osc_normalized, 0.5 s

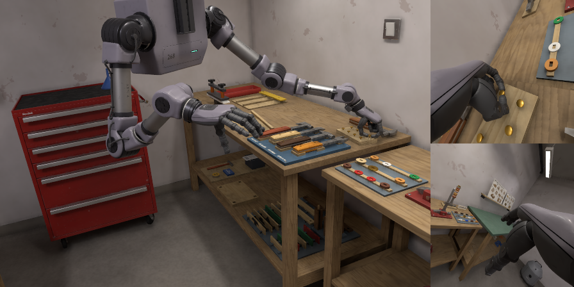R 494 -250 276, 53 18 -83, 82 13 56, 96, tips 15 -12 123, 26 105 124, 5 106 125, -16 106 122, -40 102 103. L 596 559 18, 0 0 -100, -96 -28 0, 2, tips 16 -33 108, 22 -56 109, 5 -43 72, -11 -40 64, -27 -37 58. Base. Camera 987 -949 606, -60 71 -36, 78 61 -8

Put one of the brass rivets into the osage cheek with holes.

[0.000, 0.000, 0.000, 0.000, 0.000, 0.000, -1.00, 0.000, 0.000, 0.000, 0.000, 0.000, 0.000, 0.000, 0.000, 0.000, 0.000, 0.000, 0.000, 0.000, 0.000, 0.000, -0.117, -0.150, 0.340, 0.000, 0.000, 0.000, 0.99, 0.000, 0.000, 0.000, 0.000, 0.000, 0.000, 0.000, -0.001, -0.032, -0.001, 0.000, -0.030, 0.000, 0.000, -0.017, 0.000, 0.000, 0.000]
